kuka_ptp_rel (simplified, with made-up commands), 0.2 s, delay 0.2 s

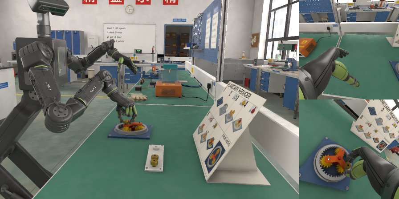R joints 27 39 -38 130 16 -104 64, 422 -201 69, 1 0 -100, 95 -30 1, 30, tips 15 24 124, 24 69 125, 6 69 125, -9 40 64, -22 39 56. L joints 22 69 0 127 74 -73 62, 438 273 253, 12 -53 -84, -98 -22 -1, 96, tips 15 12 123, 21 -106 124, 4 -106 125, -13 -107 122, -28 -104 102. Torso joints 403. Base. Camera 399 -1332 399, 11 97 -20, 99 -11 2

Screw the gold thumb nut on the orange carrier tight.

R: PTP_REL {A1 -0.83, A2 3.43, A3 1.22, A4 0.57, A5 4.69, A6 6.42, A7 -5.65}
R: GRIP(29.6)
L: PTP_REL {A1 0.05, A2 -0.01, A3 -0.04, A4 0.04, A5 -0.02, A6 -0.03, A7 0.04}
